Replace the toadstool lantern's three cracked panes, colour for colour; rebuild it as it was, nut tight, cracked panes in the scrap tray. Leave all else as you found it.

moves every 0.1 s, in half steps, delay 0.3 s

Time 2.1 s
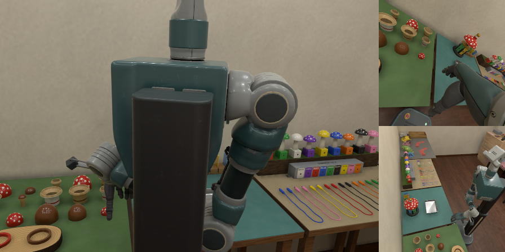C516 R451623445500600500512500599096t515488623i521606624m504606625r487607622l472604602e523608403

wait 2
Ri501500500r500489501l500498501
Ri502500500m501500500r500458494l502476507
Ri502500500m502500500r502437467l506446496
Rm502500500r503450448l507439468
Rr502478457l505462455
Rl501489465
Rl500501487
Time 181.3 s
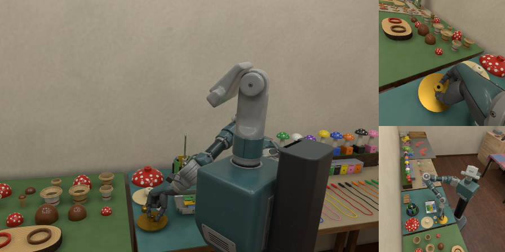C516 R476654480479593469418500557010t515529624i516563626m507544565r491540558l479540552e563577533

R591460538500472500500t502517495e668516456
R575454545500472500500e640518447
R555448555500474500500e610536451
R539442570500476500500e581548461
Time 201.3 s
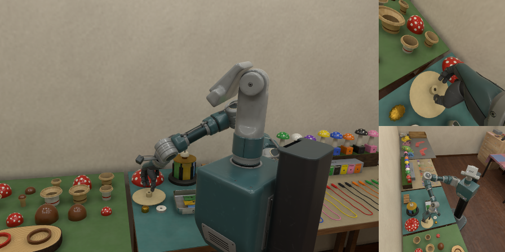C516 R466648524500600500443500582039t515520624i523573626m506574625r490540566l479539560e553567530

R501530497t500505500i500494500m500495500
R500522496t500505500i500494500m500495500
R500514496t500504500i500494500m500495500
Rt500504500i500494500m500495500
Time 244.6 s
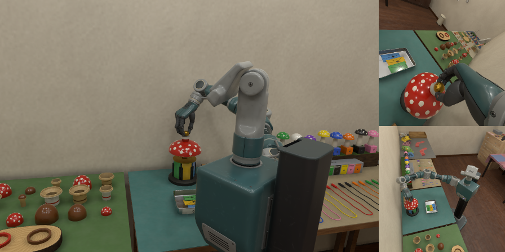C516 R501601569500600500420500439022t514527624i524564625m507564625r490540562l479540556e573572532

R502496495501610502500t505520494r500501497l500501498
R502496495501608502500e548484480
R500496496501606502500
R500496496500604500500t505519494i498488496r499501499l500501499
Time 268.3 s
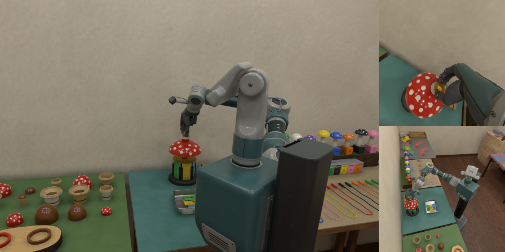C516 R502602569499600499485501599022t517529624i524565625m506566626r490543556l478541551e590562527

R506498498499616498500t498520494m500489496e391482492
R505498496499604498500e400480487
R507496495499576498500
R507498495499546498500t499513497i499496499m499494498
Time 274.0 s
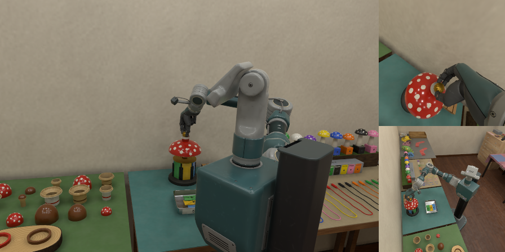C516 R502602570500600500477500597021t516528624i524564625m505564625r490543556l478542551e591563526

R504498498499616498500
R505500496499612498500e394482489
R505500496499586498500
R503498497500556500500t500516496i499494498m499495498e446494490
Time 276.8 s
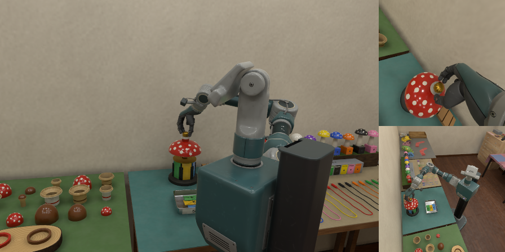C516 R502601569501600500438500578038t515520624i524573625m507573625r490540566l479539559e596564525

R501500497500398500500
R500500496500394500500
R498500496500390500500t500504500i500496500m500496500
R498500496500388500500
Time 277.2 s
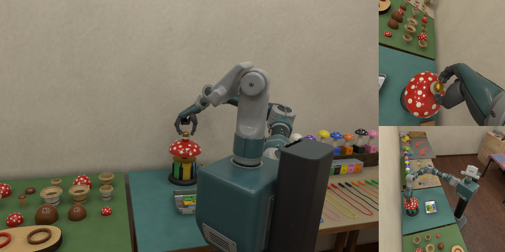C516 R502601570501600500401501511038t515520624i524573625m507573625r490540566l479539559e596570527

R500498496500412500500i500496500m500495500
R500498496500454500500t500503500i500496500m500495500
Ri500496500m500496500
Rt500503500i500496500m500495500
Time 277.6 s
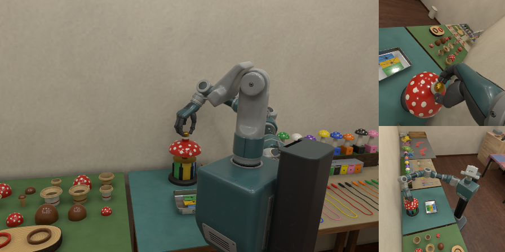C516 R502601570499600500420499440032t515523624i524570625m507570625r490540566l479539559e579572531

Rt500503500i499496500m499500500
Ri499501500
Ri499499500m500497499
R501500497500502500500t501509498i499494499m500492498r500501498l500500499
R500500496500514500500t501516495i499490497m500489496r500500497l500500497
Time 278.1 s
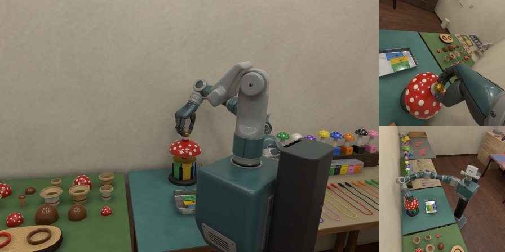C516 R502601569499600500427499431026t515526624i524566625m506567626r490540566l479539559e572572532

R503498497502534499500t501517495i499490497m500489496r500500497e540498497
R503498497502566499500t501518495i499490497m500489496r500500497l501500498
R503498497500594500500r500500497l501501498
R503498497501608502500m499488496r500500497l501501498e594498481
R501498497501610502500t503517495r500500497l500500498
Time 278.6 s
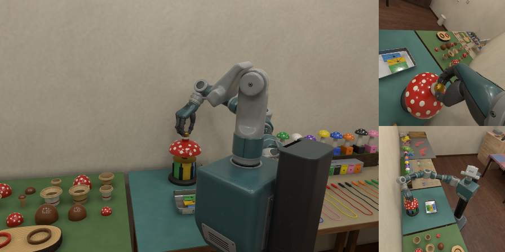C516 R502601569500600500421500439022t515528624i524565625m506566625r490540563l479540557e576572532

R501498497501608502500r500500497l500500498
R501498497501606502500e538484482
R501498497500604500500r500501498l500501498
R501498497500602500500
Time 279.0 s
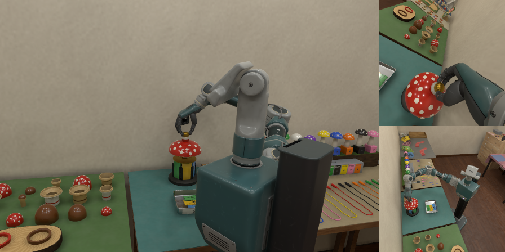C516 R502601569501600500400501503022t514529624i524565625m506566626r490540560l479540554e593571528

R501498497500604500500
R501498497502610499500r499501499l500501499e452460504
R502498499502612499500
R502498499500614500500
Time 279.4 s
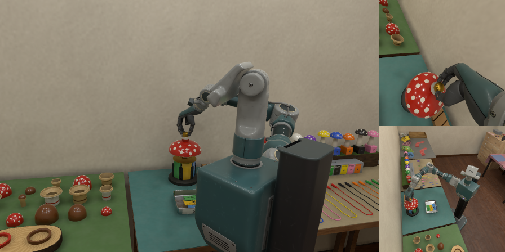C516 R502602569500600499427501568022t515529624i525565625m506565626r490541557l479541552e597567526

R502498499500608500500m500490496r500502499e411462504
R502498499500598500500
R504498498499586498500
R504500498499574498500t504519495m500492497e428486499
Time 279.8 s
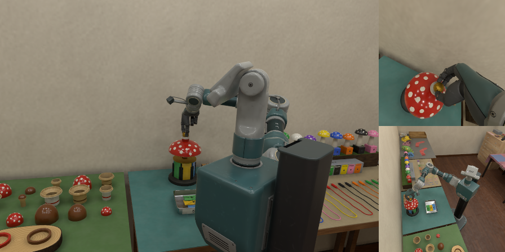C516 R502602569500600500495500600021t515528624i525565625m506564625r490541556l478542551e586560527

R503500497499566498500
R503498497500560500500
R502500499500554500500t507520494m500494498
R500500500500550500500e451492492
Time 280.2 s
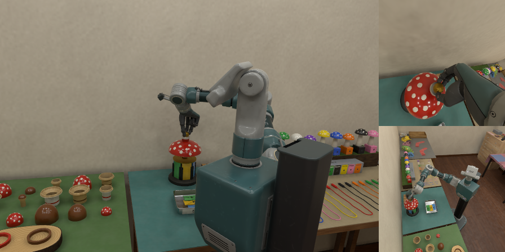C516 R502601570500600500549500587021t512527624i524564625m506563625r490543556l478542551e570555527

R500500500500544500500t510520494m500497498
R500500500500534500500e467494492
R499500503499522503500t513519494
hold
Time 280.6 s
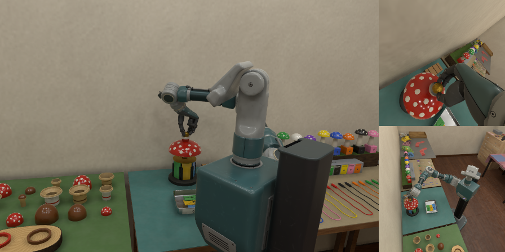C516 R503601569501600500581499558019t509527624i524563625m506560624r490543556l478542551e560554526

R499500503t514518495i498490497m500498500
hold
hold
Rt512515496i498492497
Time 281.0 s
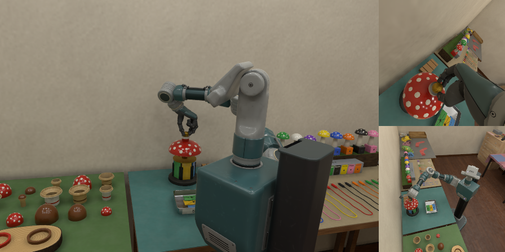C516 R503601569500600500590500543018t509529623i524564625m506560623r490543556l478542551e556553525

Rt505506499i499497499m500499500
Rt500499500i500501500m500501500
Rm500502500
Rt502499500i500502500m500502500
R498500501500500500500t503499500i500503500m500502500
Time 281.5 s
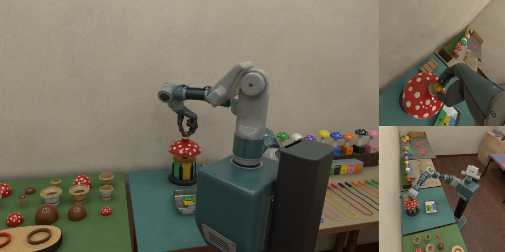C516 R503601569500600500590500543018t509528623i524564625m506559624r490543556l478542551e556553525

R499498498t504497500i500506500m500506500r500499501l500500501
Rt507494500i500507500m500512500r500498504l501498503
Rt508495501m500510501r500499503l501497504
Rt505497501r500499506l500499503
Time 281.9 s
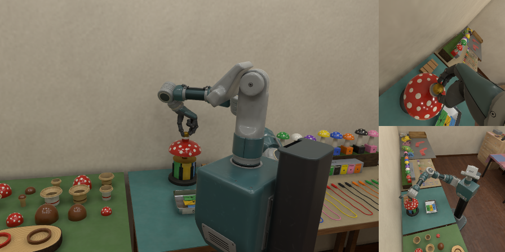C516 R502601569500600500590500543024t506525623i524565625m506562624r490543556l478542551e555553525

R500496496t502498501i500503501m500503501l500499502
R500480496t500494500i500508500m500507500l500500502
R502458495t500489500i500513500m500513500r500500502e495478489
R511438491500494500500t500486500i500515500m500515500r500500502l500500502e508462482
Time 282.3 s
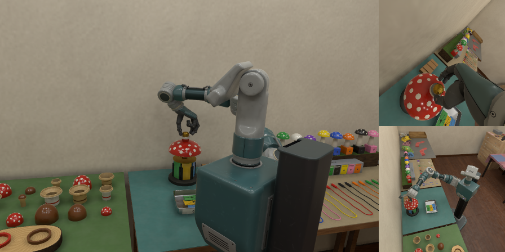C516 R502601570501600500590500543040t515518624i524573625m506573625r490541560l478540555e555553525

R523428487500484500500r500500502e529458482
R539430480500476500500l500500502e557464486
R550438475500470500500r500499501e573472488
R549450476500472500500
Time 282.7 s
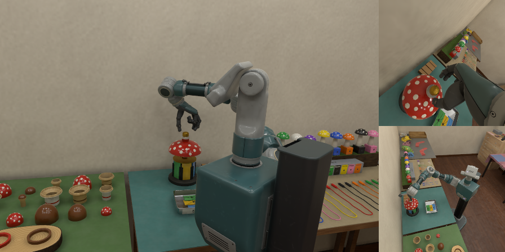C516 R503594569500600500590500544063t515508625i524586625m506586625r490541564l478539557e556549523

R537460480500476500500l501500501
R519476488500486500500
hold
hold
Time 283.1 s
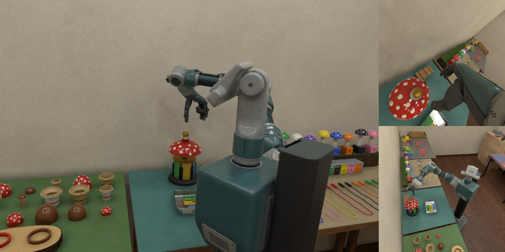C516 R512582565500600500580500560073t515503624i524591625m506591625r490540566l478539559e569542520

hold
hold
R486518503500496500500t500505500i500495500m500495500
R468538511500490500500
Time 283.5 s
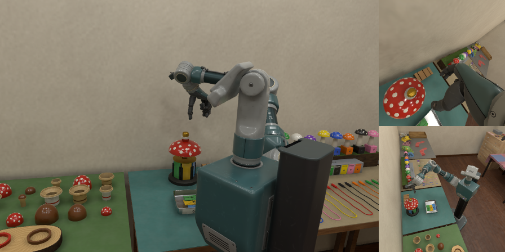C516 R515579564500600500576500565073t515503624i524591625m506591625r490540566l479539559e573542520

R447560519500486500500i500495500m500495500
R442568521502484499500t500504500i500495500m500495500
R455568516502486499500t500504500i500495500m500495500e469522513
R474558506501492502500t500504500i500495500m500495500
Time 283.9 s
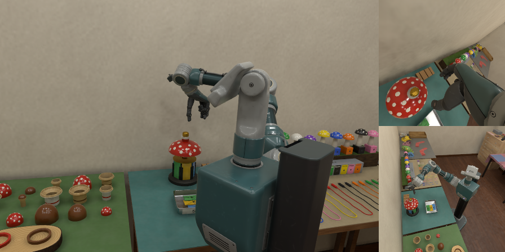C516 R512583565500600499574500567066t515506624i524587625m506587625r490540566l479539559e571543521

R491550499t500504500i500495500m500495500
R499544498t500504500i500495500m500495500
R499528498t500504500i500495500m500495500
Rt500504500i500495500m500495500
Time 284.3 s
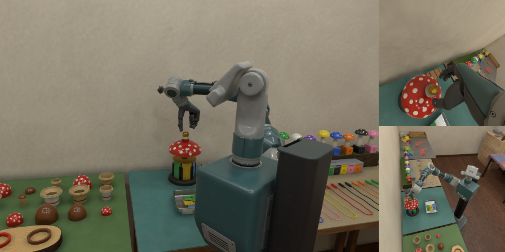C516 R502596569501600500568500573056t515510624i524581625m506581625r490540566l479539559e564547523

Rt500504500i500495500m500495500
Rt500504500i500495500m500495500
Rt500504500i500495500m500495500
Rt500505500i500495500m500495500
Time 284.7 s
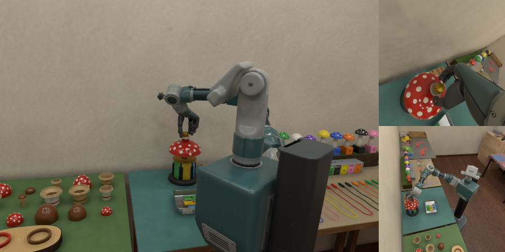C516 R502602570500600500568500573046t515515624i524576625m506576625r490540566l479539559e565550525

Rt500505500i500495500m500495500
Rt500505500i500495500m500495500
Rt500505500i500495500m500495500
Rt500501500i500495500m500495500
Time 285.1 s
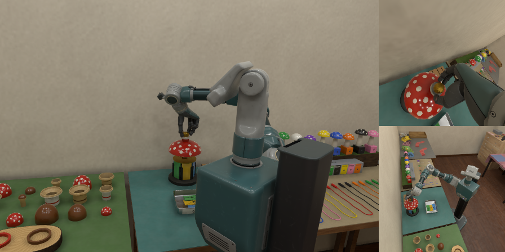C516 R502602570500600500568500573034t515520624i524568625m506569625r490540566l479539559e565550525

Ri500499500m500494500
Rt500508499i499496499m500497499
Rt501517496i499493497m500495497r500500497l500500498
Rt501521494i499491497m500494496
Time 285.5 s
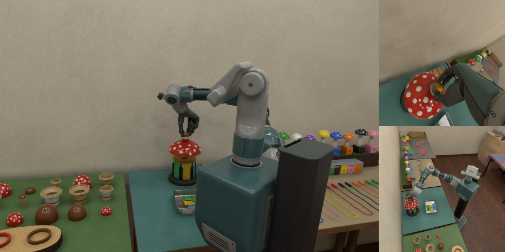C516 R502602570500600500568500573025t515523625i524564626m506563626r490540566l479539559e565550525

Rt501516496i499493498m500495497r500500497l501500497
R501498497500510500500i498492498r500500497
R501498497500522500500t502514497m500494498r500500497l501501498
R501498497500530500500r500500497l500500498
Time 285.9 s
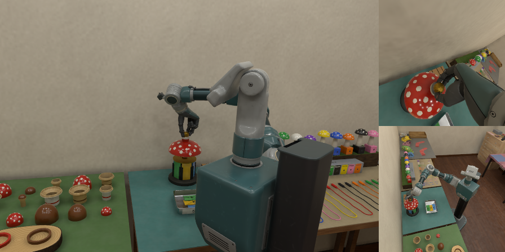C516 R502602569500600500568500573022t515526624i524563625m506562625r490540563l479539557e565550525

R501498497500532500500
R501498497500532500500t503516496m499493497r500501497l500500498
R501498497502528499500t505518495i499491497m499492497l500501498e472500496
R503498497500518500500t506520494m499491496l500501498
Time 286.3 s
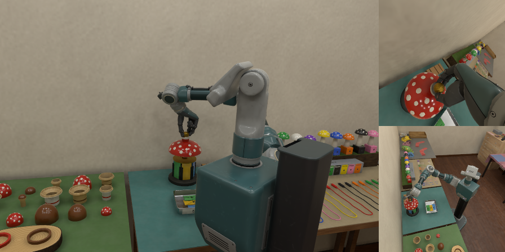C516 R502602570500600500578500562023t514525624i524563626m507562625r490540560l479540555e562550525

Rt507521494i498490497r499501498l500501498
Rt508520494
Rr500501499l500501499
hold
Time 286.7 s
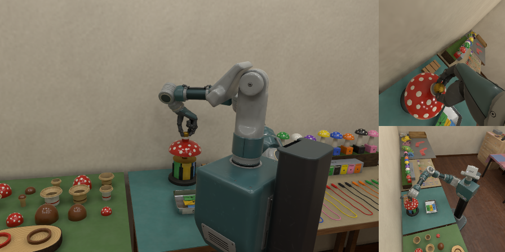C516 R502602569500600500587500549021t512526624i525562625m506562625r490541558l479541552e557550524

Rt504512497i499495498m500496498r500501500
Rt500501500i500499500m500499500r499500500
Rt500499500i500501500m500501500l500499500
Rt500499500i500502500m500502500r500499500
Rt500499500i500503500m500503500
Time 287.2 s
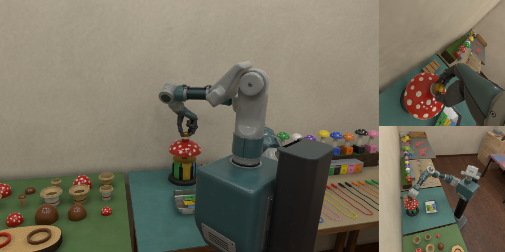C516 R502602569500600500587500549022t512525624i525562625m506562625r490542556l478542551e557550524

Rt500499500i500503500m500503500
Rt502494500i500509500m500509500r500500503l501499503
R498498496t503494500i499508500m500509500r500499503
Rt503497500r500499507l501499506
